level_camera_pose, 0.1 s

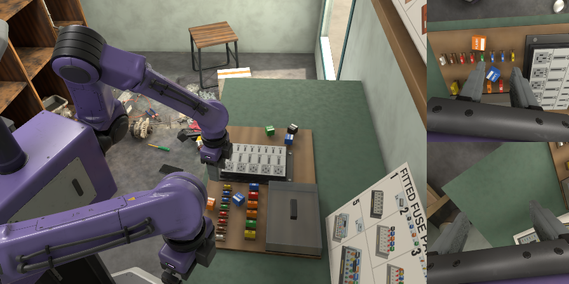R -80 612 299, 0 100 0, 48 0 88, 94. L -42 760 672, 0 100 1, 38 -1 92, 40. Base. Camera 905, -5 69 72, 100 7 0
R480653325500600500548500588094 L489690418500600501538499592040 B500500500

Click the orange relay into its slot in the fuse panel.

L483701411500600500535500594040
